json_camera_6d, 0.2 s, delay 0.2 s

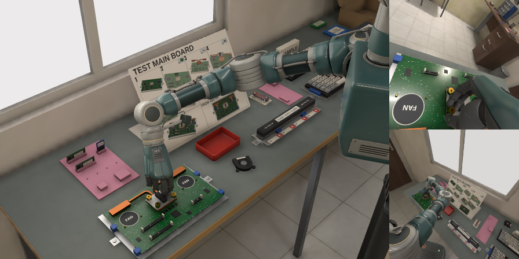R -86 164 1316, -2 73 69, 27 67 -69, 10, tips 15 33 125, 24 58 125, 6 57 125, -10 40 66, -21 39 59. Base. Camera 1802, 0 -78 -63
{"arm": {"position": [-0.086, 0.164, 1.316], "rotation": [0.962, -0.175, 0.210, 0.272, 0.666, -0.694], "gripper": 0.010, "thumb": [0.015, 0.033, 0.125], "index": [0.024, 0.058, 0.125], "middle": [0.006, 0.057, 0.125], "ring": [-0.010, 0.040, 0.066], "little": [-0.021, 0.039, 0.059]}, "base": [0.000, 0.000, 0.000]}

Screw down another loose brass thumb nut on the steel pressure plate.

{"arm": {"position": [-0.087, 0.165, 1.317], "rotation": [0.903, 0.270, -0.334, -0.428, 0.634, -0.644], "gripper": 0.000, "thumb": [0.016, 0.048, 0.119], "index": [0.022, 0.054, 0.123], "middle": [0.005, 0.052, 0.122], "ring": [-0.010, 0.040, 0.062], "little": [-0.020, 0.039, 0.056]}, "base": [0.000, 0.000, 0.000]}
